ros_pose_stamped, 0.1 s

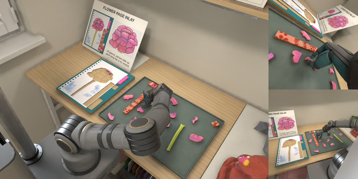R 461 -13 20, 2 3 -100, 51 86 4, 3, tips 12 27 104, 13 50 106, 5 37 62. Base. Camera -141 -419 845, 55 44 -71, 64 -77 1
pose: {position: {x: 0.4614, y: -0.0132, z: 0.0200}, orientation: {x: 0.266, y: 0.964, z: 0.018, w: 0.003}}
gripper: {position: 0.0035}
thumb: {thumb_x: 0.0125, thumb_y: 0.0271, thumb_z: 0.1044}
index: {index_x: 0.0131, index_y: 0.0496, index_z: 0.1057}
middle: {middle_x: 0.0052, middle_y: 0.0368, middle_z: 0.0616}
base: {forward: 0.0000, left: 0.0000, turn_left: 0.000}

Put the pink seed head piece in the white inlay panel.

pose: {position: {x: 0.4613, y: -0.0125, z: 0.0268}, orientation: {x: 0.266, y: 0.964, z: 0.018, w: 0.003}}
gripper: {position: 0.0000}
thumb: {thumb_x: 0.0135, thumb_y: 0.0322, thumb_z: 0.1035}
index: {index_x: 0.0141, index_y: 0.0452, index_z: 0.1047}
middle: {middle_x: 0.0052, middle_y: 0.0368, middle_z: 0.0595}
base: {forward: 0.0002, left: -0.0001, turn_left: 0.000}
